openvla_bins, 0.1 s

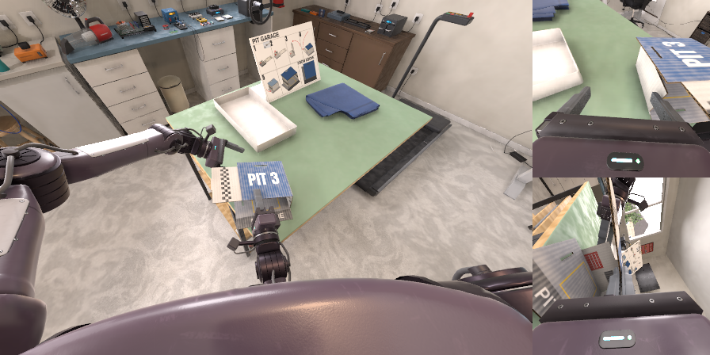R -29 51 570, -20 -80 57, 19 -60 -77, 2. L -98 -60 706, 85 28 45, 4 81 -58, 110. Base. Camera 1449, 0 -58 -81

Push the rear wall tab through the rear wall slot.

128 128 128 128 128 128 1 127 125 129 128 128 128 255 128 128 128
